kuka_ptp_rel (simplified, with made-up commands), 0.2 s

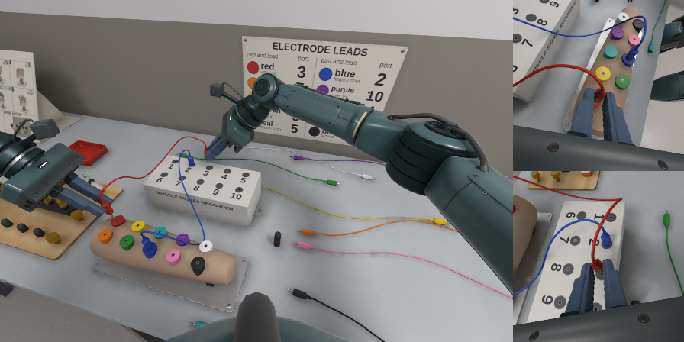R joints 83 5 -83 52 115 -62 -56, 569 115 134, -4 69 -72, 100 7 1, 13. L joints 102 79 -109 103 134 -74 -81, 391 293 146, -8 -68 -73, -99 10 2, 13. Torso joints 330. Base. Head 0 42. Camera 113 0 484, 74 0 -67, 0 -100 0

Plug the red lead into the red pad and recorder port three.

R: PTP_REL {A1 -0.83, A2 0.05, A3 -0.10, A4 0.25, A5 -0.48, A6 0.63, A7 -0.20}
R: GRIP(0.0)
L: PTP_REL {A1 -0.91, A2 -0.38, A3 -0.25, A4 -0.21, A5 -0.09, A6 0.97, A7 -0.66}
L: GRIP(0.5)
